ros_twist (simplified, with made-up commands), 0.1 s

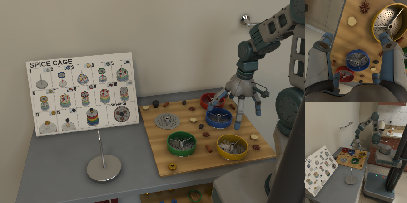R 490 -36 99, 8 4 -100, 31 95 6, 160, tips 0 -94 157, 93 0 157, 0 94 157, -93 0 158. Base. Camera -318 449 744, 81 -16 -56, -20 -98 -1

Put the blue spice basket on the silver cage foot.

twist: {linear: {x: 0.014, y: 0.076, z: 0.026}, angular: {x: -0.01, y: -0.01, z: -1.12}}
gripper: {position: 0.160}
thumb: {thumb_x: 0.000, thumb_y: 0.000, thumb_z: 0.000}
index: {index_x: 0.000, index_y: 0.000, index_z: 0.000}
middle: {middle_x: 0.000, middle_y: 0.000, middle_z: 0.000}
ring: {ring_x: 0.000, ring_y: 0.000, ring_z: 0.000}
cmd_vel: {linear: {x: 0.000, y: 0.000}, angular: {z: 0.00}}
